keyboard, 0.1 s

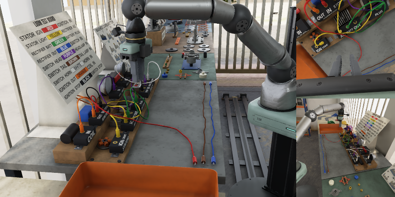R -50 317 945, -1 100 1, 59 0 81, 19. Base. Camera 527, -2 39 92, 100 5 0

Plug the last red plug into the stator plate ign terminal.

> d7 f4 s11 k2 e3 l2
